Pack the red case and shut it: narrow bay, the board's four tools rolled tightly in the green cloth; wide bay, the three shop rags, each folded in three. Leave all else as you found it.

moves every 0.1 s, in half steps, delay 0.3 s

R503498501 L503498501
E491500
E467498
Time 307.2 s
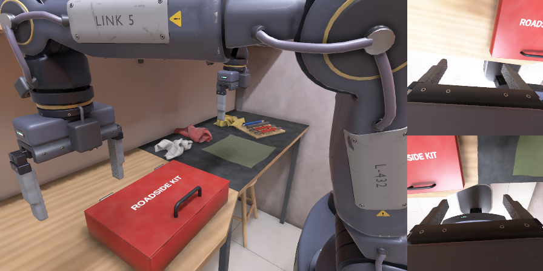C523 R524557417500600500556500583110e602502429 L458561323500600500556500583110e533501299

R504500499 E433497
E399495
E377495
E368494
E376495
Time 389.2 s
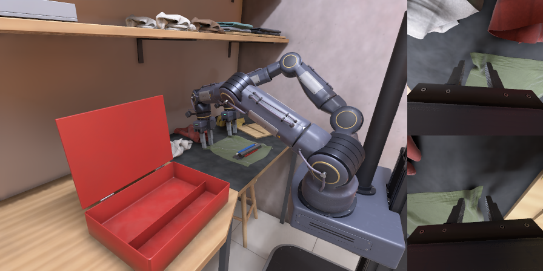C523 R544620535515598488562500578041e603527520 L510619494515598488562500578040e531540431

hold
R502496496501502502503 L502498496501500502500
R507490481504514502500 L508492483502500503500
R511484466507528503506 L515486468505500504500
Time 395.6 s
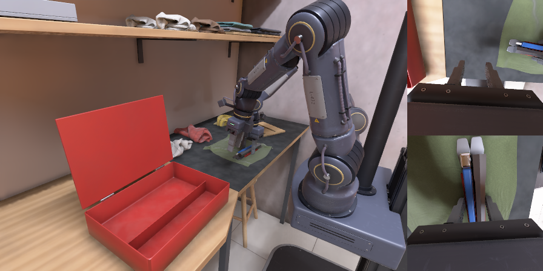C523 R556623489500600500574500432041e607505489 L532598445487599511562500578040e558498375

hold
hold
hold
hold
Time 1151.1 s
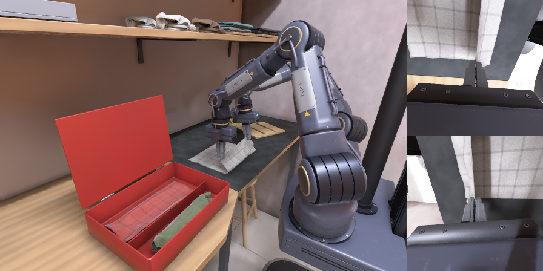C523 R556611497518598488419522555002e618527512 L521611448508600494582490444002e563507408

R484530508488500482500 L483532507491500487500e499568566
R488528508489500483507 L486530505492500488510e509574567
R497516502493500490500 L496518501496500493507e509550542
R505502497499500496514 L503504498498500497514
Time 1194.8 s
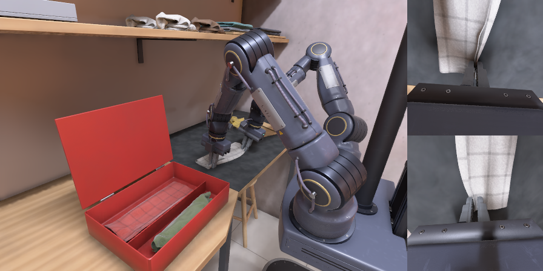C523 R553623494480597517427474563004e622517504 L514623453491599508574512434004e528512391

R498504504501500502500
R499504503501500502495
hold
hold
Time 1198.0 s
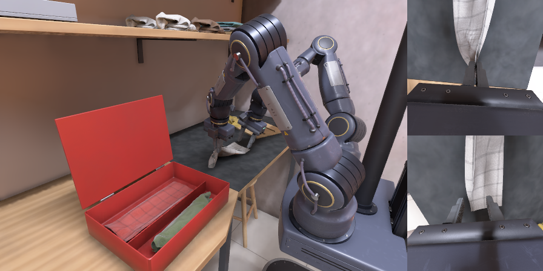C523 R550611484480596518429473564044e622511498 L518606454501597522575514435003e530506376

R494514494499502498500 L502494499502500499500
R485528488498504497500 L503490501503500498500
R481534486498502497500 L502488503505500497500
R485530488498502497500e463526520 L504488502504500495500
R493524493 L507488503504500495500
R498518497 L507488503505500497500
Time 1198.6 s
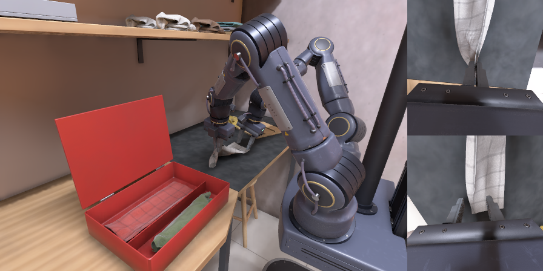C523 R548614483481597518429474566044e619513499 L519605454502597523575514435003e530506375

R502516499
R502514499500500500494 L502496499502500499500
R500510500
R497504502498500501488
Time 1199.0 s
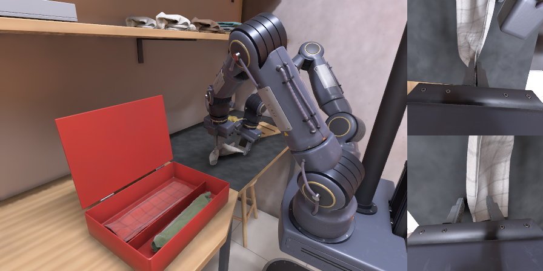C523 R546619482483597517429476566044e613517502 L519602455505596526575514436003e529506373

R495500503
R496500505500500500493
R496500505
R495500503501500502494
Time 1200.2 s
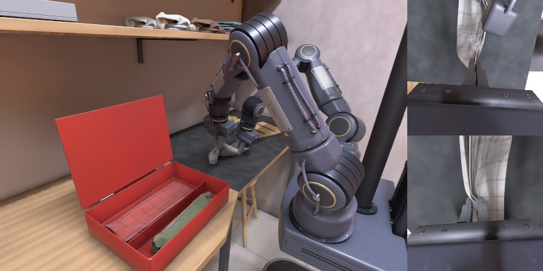C523 R543622485482597516429476567009e611519504 L519602455506596527575513436003e529506373

R496506505
R496506505
R496506505500500500490
hold
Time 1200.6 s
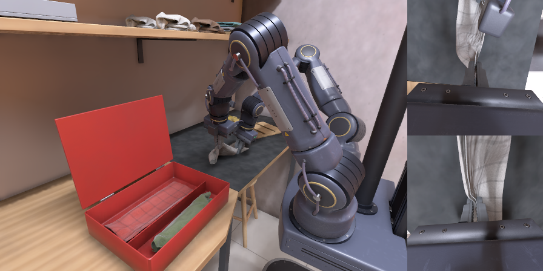C523 R543622485483597516429476566006e610520504 L519602455506596527575514436003e529506373

hold
R502508503
hold
hold
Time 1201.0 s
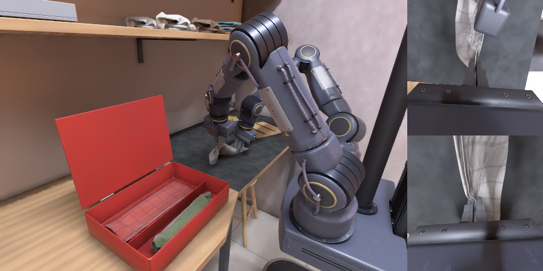C523 R542621485482597516429476567003e610520504 L519602455506596527575514436003e529506373

hold
hold
hold
L503498501
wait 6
R504486502502498499500 L499492496498498504500
R507464503502496499500 L498484489496496508500
R507450500499494498500 L499480488492494510500
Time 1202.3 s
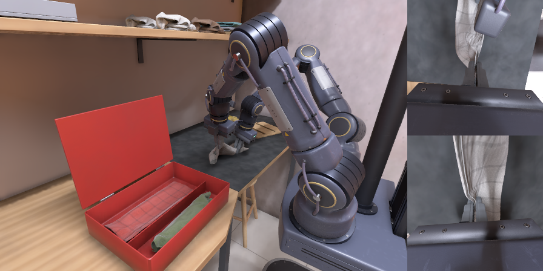C523 R542621485482597516429476566003e610520504 L520602455506596527575514436003e529506373

R506444498499494498500 L501480487492494510500
R506444498499494498500e532482490 L499482488492494510500
R508444497500494500500e532484490 L498482487492494510500
R505446497500494500500 L498480487492494510500
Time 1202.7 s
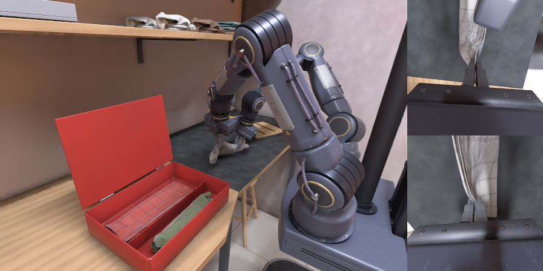C523 R543615486482597516428476565003e614517502 L519600454501597524576515437003e532504373

R504444495500494500500 L499476484494494509500
R502444489500494500500 L498472479497494509500
R499442481500494500500 L499464474497494509500
R498442475500492500500 L499460469497494509500
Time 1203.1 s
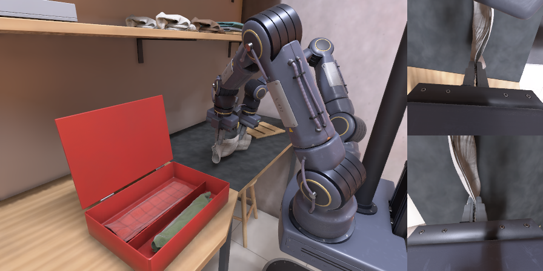C523 R544605486482597515425477562003e621513499 L519597452494598519578516439003e536502373

R497442473501492502500 L499458467498494508500
R497442473501494502500 L499458467499494510500
R496446476501494502500 L499460469498494508500
R499466484 L499476481499496506500
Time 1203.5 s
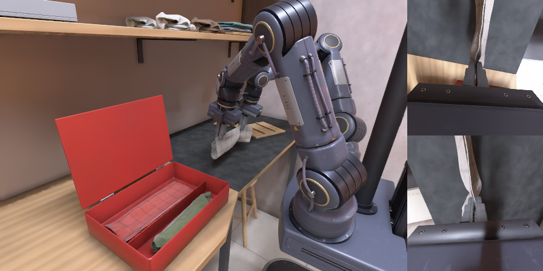C523 R544592482481597514422477558003e626509495 L518589447486598515579520442003e541499368

L500490493
hold
hold
hold
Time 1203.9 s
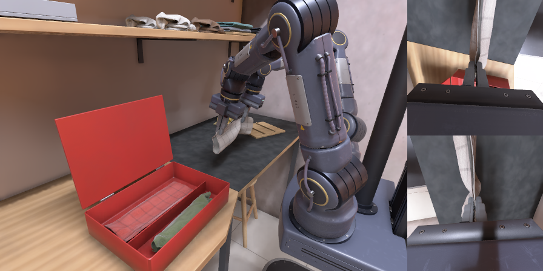C523 R543582478480597514420476555003e628506492 L518582441480597514580524445003e545497361

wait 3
R487492480508500497500 L486492476503500501500
R472484459516500492500 L470484455507500500500
R462480444520498491500 L461480442511498498500
R462480444520498491500e411514490 L460480440509498499500
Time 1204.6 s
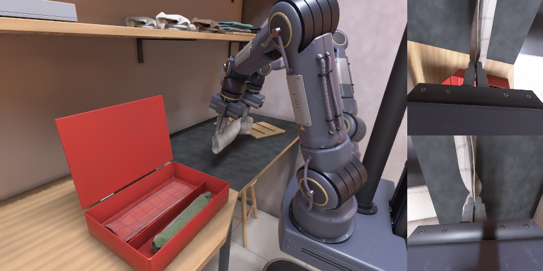C523 R543582478480597513420476555003e628506492 L518582441480597514580524445003e545497361

R463482445517500493500 L461484442507500500500
R461486442514500495500 L458486441507500500500
R454490432511500498500 L451490431
R450496425 L449494424503500501500
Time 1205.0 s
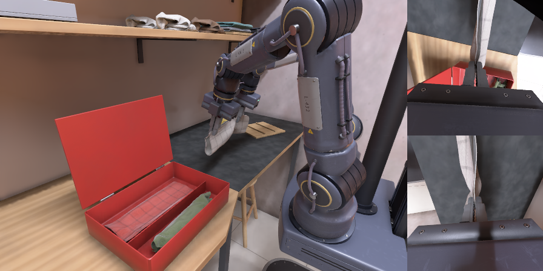C523 R536578468485596525418474551003e612508490 L511578431481596519581526447003e549496350

R445498422503498501500 L444498420501500502500
R445500422502498503500e423524453 L445498422501498504500
R445500422e425526447 L444498420501498504500
R444500420502498503500e430526439 L444500417
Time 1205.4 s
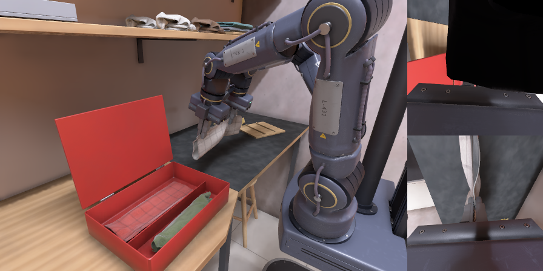C523 R526576454488594532418472550003e595511483 L500576417482596523581528448003e554496342

R444500420e436528430 L444500417502500503500
R444500420502498503500e440530425 L442498418
R445500422 L445498422
R446498423501498504500 L446500423499498503500
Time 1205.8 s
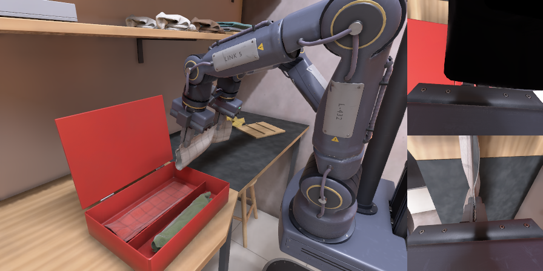C523 R516576440487593533418471549003e579516472 L490576403480595524580530448003e557496338

R446500423 L445500422501498504500
R446500423502500503500 L446498423
R444504432503500505500 L444502432502500503500
R441508441502498506500 L442510443503500505500
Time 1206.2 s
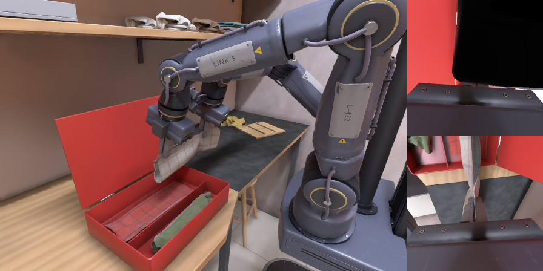C523 R502577421485593535418469548003e567522455 L476577383479595525580531449003e557496338

R441518463502496506500 L443518461503498508500
R442526479504496507500 L444524478503498508500
R444532492504498507500 L447532490
R450536500503498505500 L453538498503500505500
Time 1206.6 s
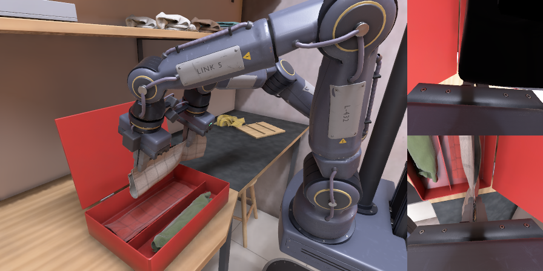C523 R490578406483592536418467547003e561532434 L464578369477594527579534449003e551497340

R462544509502498506500 L463544506
R475550512 L475548510503498505500
R481550515502500503500 L483548514
R485548513501500502500 L486546512501500504500
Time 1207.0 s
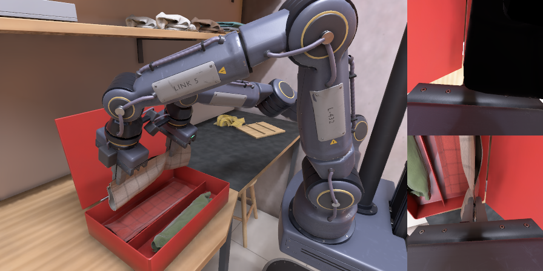C523 R478585403480590538419463545003e557546418 L452585366473592528578538451003e541501343

R491530508 L493530507
R499510506
hold
hold
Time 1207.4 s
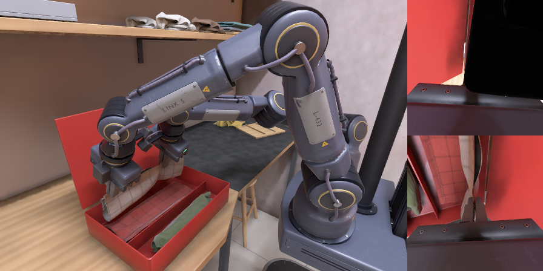C523 R473595405478589539420461545003e555552418 L447595368471591529578540451003e533504344

hold
hold
R507498503
L502496503
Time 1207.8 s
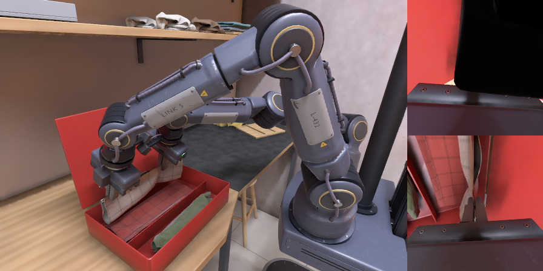C523 R472597405478589539420461545003e555553419 L447597368471591529577541451003e533505344

R505496504
hold
hold
hold
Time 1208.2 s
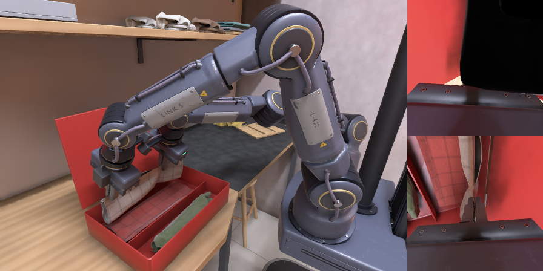C523 R473597405478589539420461545003e555552420 L447597368471591529577541451003e533505344

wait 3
R504510502 L502510499
R504522502 L502522499
R502530503 L501530502
R503528501 L501528502
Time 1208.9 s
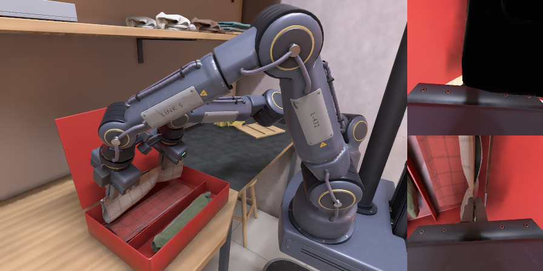C523 R473597406478590539420461545003e555552420 L447597368471591529577541451003e533505344

R506528498499500503500e492506517 L506526498
R509526496 L509524496
R512524497497498502500 L511526495498500501500
R514524493497498502500 L512524492497500502500
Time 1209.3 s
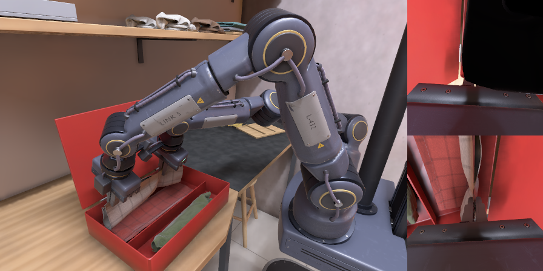C523 R472602406478590539420461545003e554552422 L447602369471591529577540451003e530506344

R520524491495500503500 L518524490497500502500
R523522487495500503500 L522522485496500505500
R523520487495500503500 L523520484496500505500
R524520486495500503500 L524520486495500503500
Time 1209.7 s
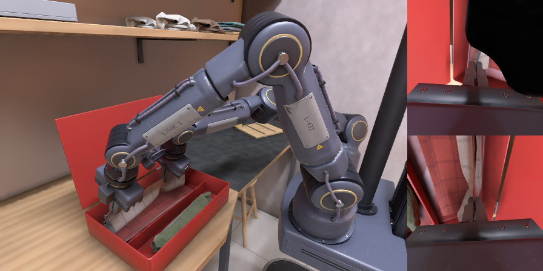C523 R474608405476590537420460545003e553551428 L448608367470591529577540451003e529507344

R525518488493500504500 L521518488
R524518489493500504500 L522516485497500502500
R523516487493500504500 L522514485495498503500
R523514487495500503500 L520512487
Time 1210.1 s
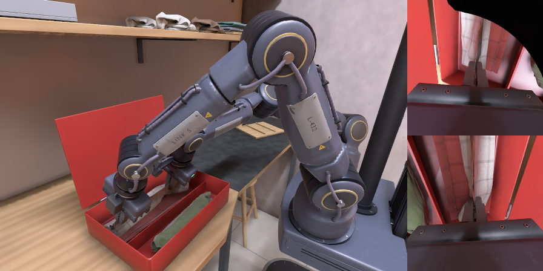C523 R478613402474590534421459546003e553548432 L453613365468591526576541450003e530507343

R516508494 L514508493497500502500
hold
hold
R503498501
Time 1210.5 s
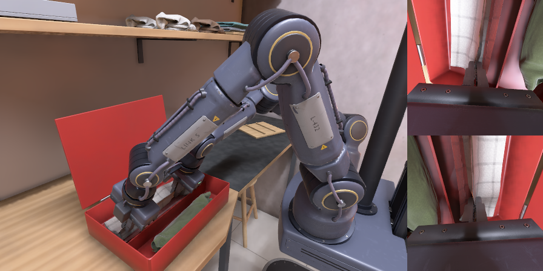C523 R483617399471591530423459548003e554545436 L457617362467591523576540449003e531507342

hold
R504498499498500501500 L503498498
R508500497493500504500 L508500494
R509502496490500507510 L510500493501500502510
R507500500493500504505 L506498498501500502505
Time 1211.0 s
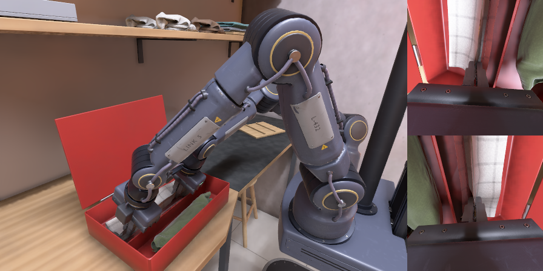C523 R483617399471591530423459548003e554545436 L457617361467592523576540448003e531507342

R502496503497500502510 L500498500500500500510
R498494504497500502500 L497496502
R497494502497500502508 L496496505498500501514
R498496504497500502500 L499494506
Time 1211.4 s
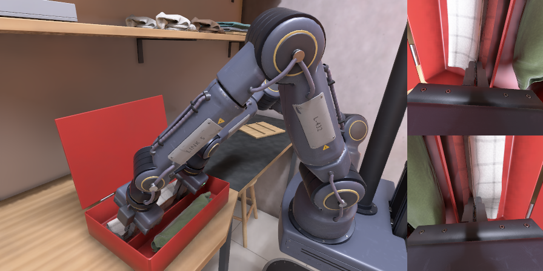C523 R484618398468591525424459550003e554543439 L459617361467591523575541449006e532506341

R499490503498500501515 L499490503500500500511
R506478498e502496506 L506478498
R512466492 L511468495
R516460492 L514462493
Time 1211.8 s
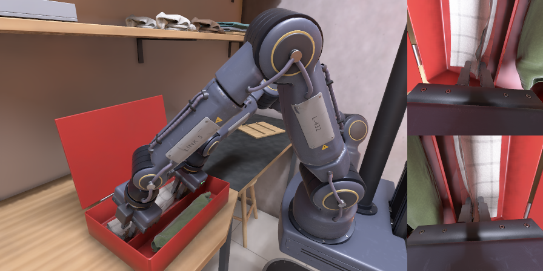C523 R483617399467591524424459551019e554543441 L457617361466591523575541448020e531506341

R516462492500500500503 L514464493
R514462493 L514464493500500500503
R515460497497500499500 L513462494499500498500
R519454507494500494500 L512458497497500495500
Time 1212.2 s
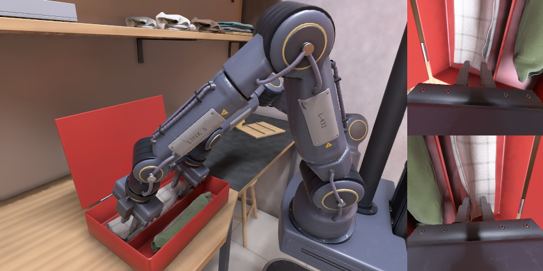C523 R485611398467591523424459551021e555540441 L459612360467591523575541448021e535504341

R522452519491500487500 L510452501492500488500
R522450526488500482500 L508446504488500482500
R521458524489500483503 L505450504488500482500
R513476515493500490500 L504470502492500488503
